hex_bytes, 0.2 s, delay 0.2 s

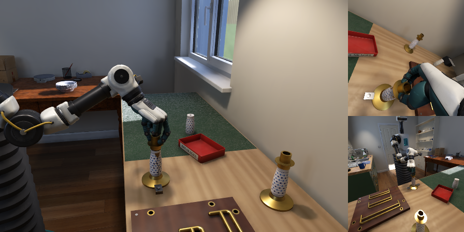R -54 361 707, 0 100 0, 97 0 -24, 22, tips 16 28 124, 24 65 125, 6 65 125, -10 40 58, -21 40 54. Base. Camera 526, 1 37 93, 100 -2 0

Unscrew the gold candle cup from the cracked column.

7FB7FD7FC8158042F9EDD7F37EC80780281080E7FF81280780180B7F47FD8097F3800800800
